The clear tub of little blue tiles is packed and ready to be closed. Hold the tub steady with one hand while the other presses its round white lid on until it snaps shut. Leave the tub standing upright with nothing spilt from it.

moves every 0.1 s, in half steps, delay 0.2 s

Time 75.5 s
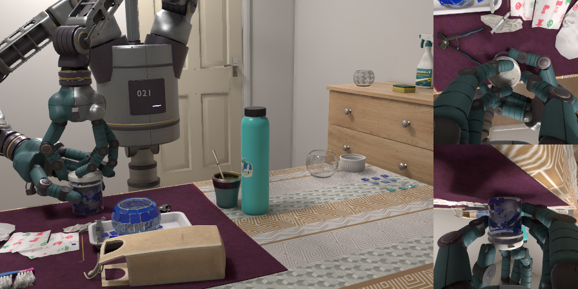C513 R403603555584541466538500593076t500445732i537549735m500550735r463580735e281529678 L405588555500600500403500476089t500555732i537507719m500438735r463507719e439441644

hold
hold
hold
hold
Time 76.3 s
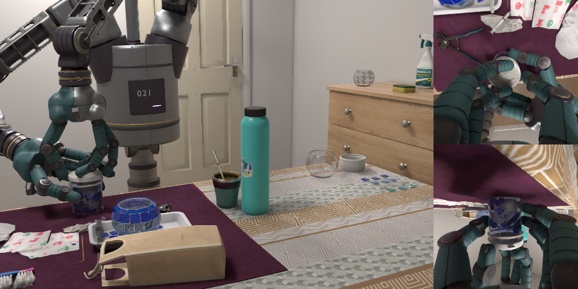C513 R403603555584541466538500593076t500445732i537549735m500550735r463580735e281529678 L405588555500600500403500476089t500555732i537507719m500438735r463507719e439441644

hold
hold
L500498504
L500500504
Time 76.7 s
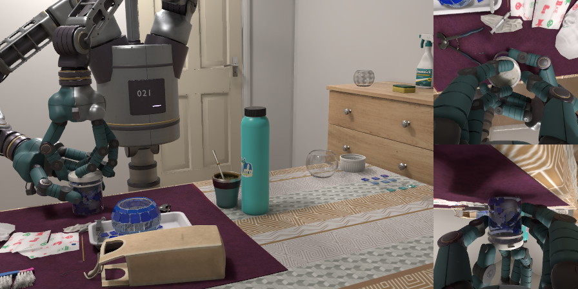C513 R403603555584541466538500593076t500445732i537549735m500550735r463580735e281529678 L405588555500600500403500476089t500555732i537507719m500438735r463507719e439441644

L500504504
L502506504
L502508504
L502512504t500498500
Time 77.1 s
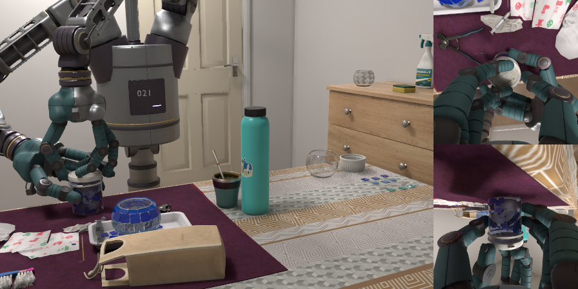C513 R403603555584541466538500593076t500445732i537549735m500550735r463580735e281530678 L405589555500600500403500476088t500555732i537507719m500438735r463507719e439441643

L502514504m500502500
L504516504
Lm500502500r500499502
Lr500499502
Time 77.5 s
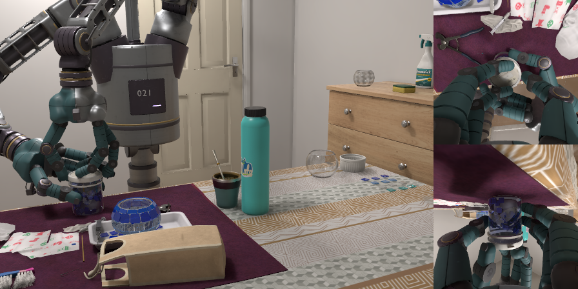C513 R403603555584541466538500593077t500445732i537549735m500550735r463580735e281530678 L405589555499600500403499476088t500556732i537508718m500439735r463508717e439442643

L502514504500500498500
hold
hold
hold
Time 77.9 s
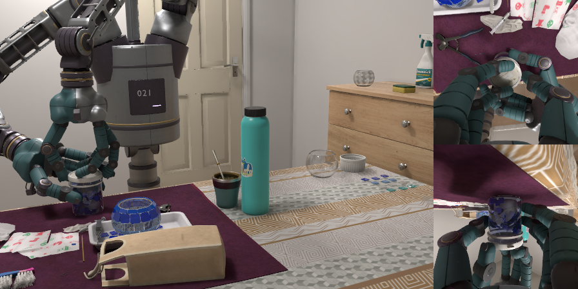C513 R403603555584541466538500593077t500445732i537549734m500550735r463580735e281530678 L405589555499600500403499477088t500556732i537508718m500439735r463509717e440442643

hold
hold
hold
hold
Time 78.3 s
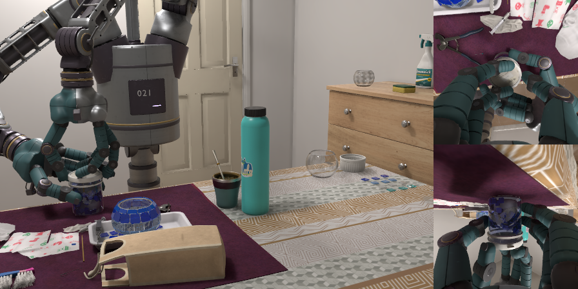C513 R403603555584541466538500593077t500445732i537549734m500550735r463580735e281530678 L405589555499600500403499477088t500556732i537508718m500439735r463509717e440442643

hold
hold
hold
hold
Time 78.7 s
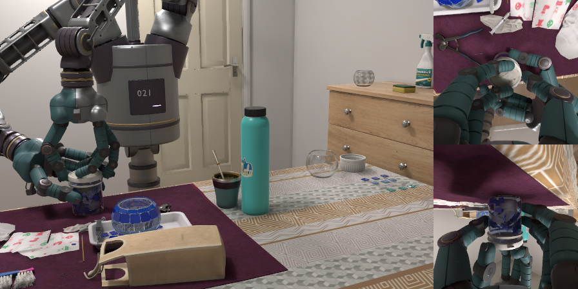C513 R403603555584541466538500593077t500445732i537549734m500549735r463580735e281530678 L405589555499600500403499477088t500556732i537508718m500439735r463509717e440442643

hold
hold
hold
hold
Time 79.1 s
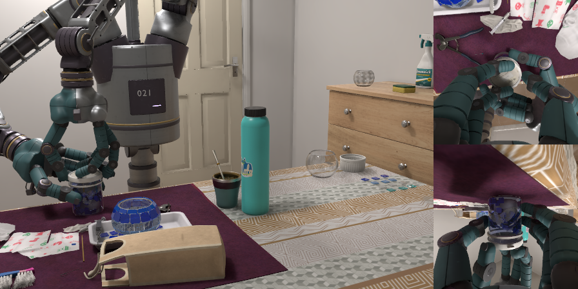C513 R403603555584541466538500593077t500445732i537549734m500549735r463580735e281530678 L405589555499600500403499477088t500556732i537508718m500439735r463509717e440442643

hold
hold
hold
hold
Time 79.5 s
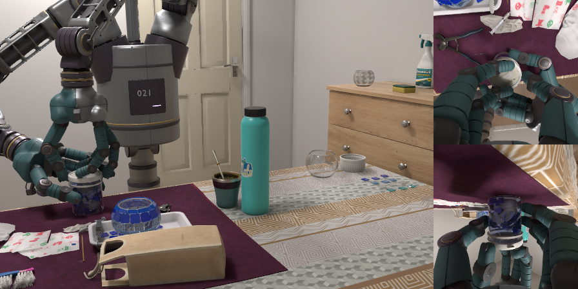C513 R403603555584541466538500593077t500445732i537549734m500549735r463580735e281530678 L405589555499600500403499477088t500556732i537508718m500439735r463509717e440442643

hold
hold
hold
hold
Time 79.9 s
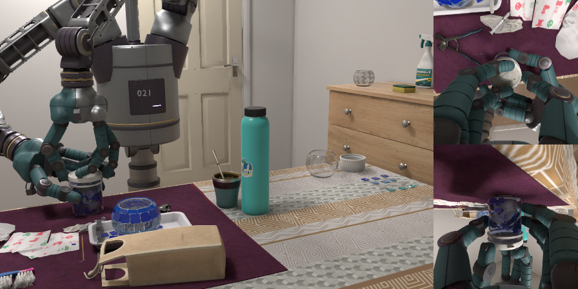C513 R403603555584541466538500593077t500445732i537549734m500549735r463580735e281530678 L405589555499600500403499477088t500556732i537508718m500439735r463509717e440442643

hold
hold
hold
hold
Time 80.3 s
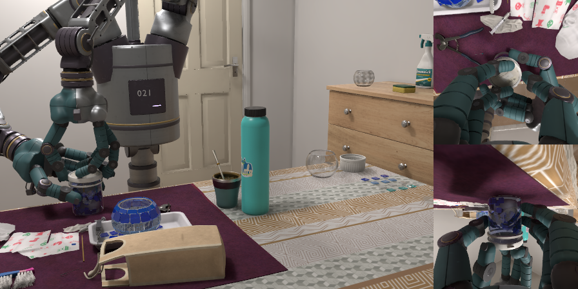C513 R403603555584541466538500593077t500445732i537549734m500549735r463580735e281530678 L405589555499600500403499477088t500556732i537508718m500439735r463509717e440442643

L500518504
L502522504
L502524504
L502528504
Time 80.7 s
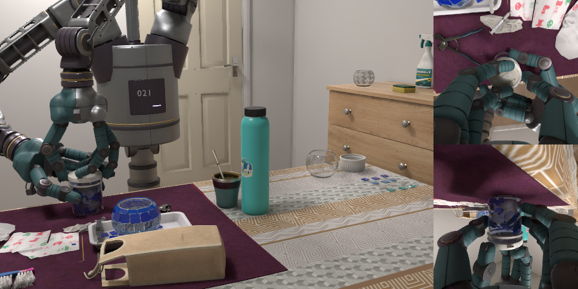C513 R403603555584541466538500593077t500444732i537549734m500549735r463580735e282530678 L405589555499600500403499477088t500556732i537508717m500440735r463510716e440442643

L500530504
L500530504
L500530504t500497500r500498503
hold
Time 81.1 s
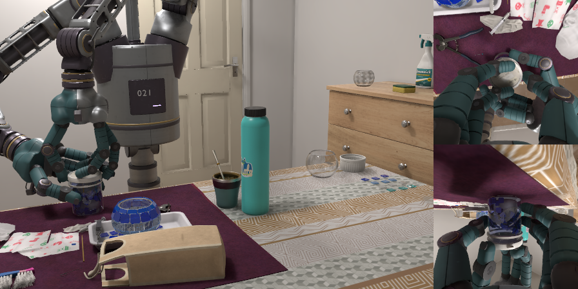C513 R403603555584541466538499593077t500444732i537549734m500549735r463580735e282530677 L405590554498600500403498477089t500557732i537509716m500440735r463511715e440443643

Li500498503
hold
hold
hold
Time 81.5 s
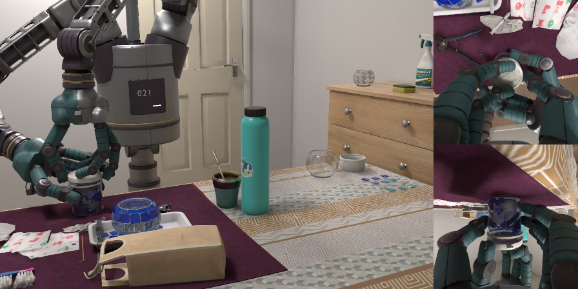C513 R403603555584541466538499593077t500444732i537548734m500549735r463580735e282530677 L406590554498600500403498477090t500558733i537510715m500440735r463512713e441443643

hold
hold
hold
hold
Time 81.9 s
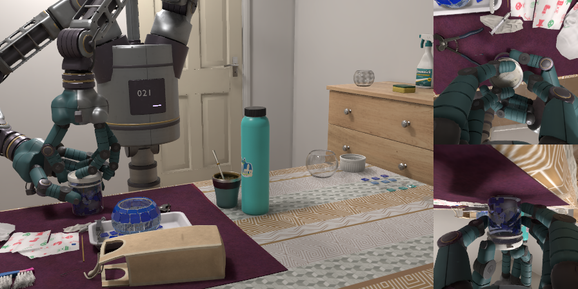C513 R403603555584541466538499593077t500444732i537548734m500549735r463580735e282530677 L406590554498600500403498477090t500558733i537510715m500440735r463512713e441443643

hold
hold
hold
hold
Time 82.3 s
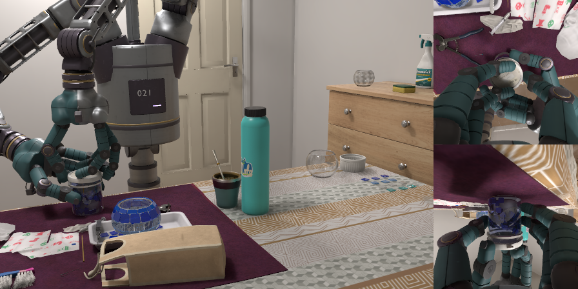C513 R403603555584541466538499593077t500444732i537548734m500549735r463580735e282530677 L406590554498600500403498477090t500558733i537510715m500440735r463512713e440443643

hold
hold
hold
hold
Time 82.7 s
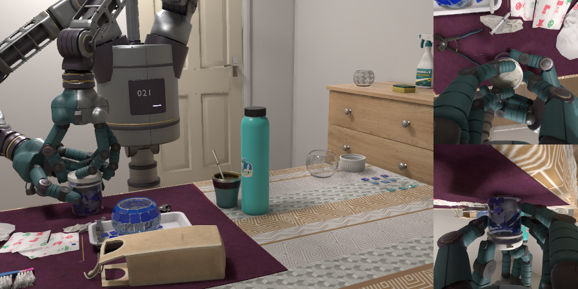C513 R403603555584541466538499593077t500444732i537548734m500549735r463580735e282530677 L406590554498600500403498477090t500558733i537510715m500440735r463512713e440443643

hold
hold
hold
hold
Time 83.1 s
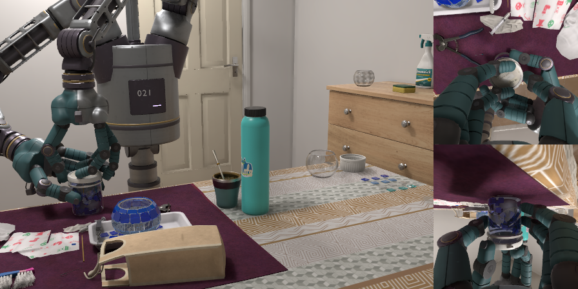C513 R403603555584541466538499593077t500444732i537548734m500549735r463580735e282530677 L406590554498600500403498477090t500558733i537510715m500440735r463512713e440443643

hold
hold
hold
hold
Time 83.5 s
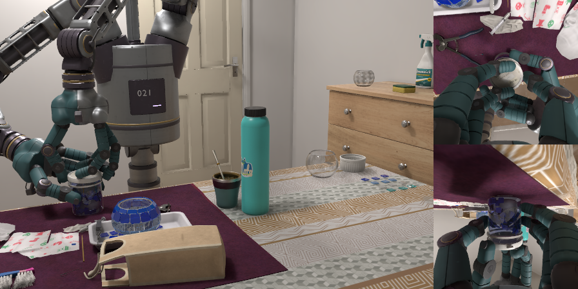C513 R403603555584541466538499593077t500444732i537548734m500549735r463580735e282530677 L406590554498600500403498477090t500558733i537510715m500440735r463512713e441443643

hold
hold
L499518506
L499510506
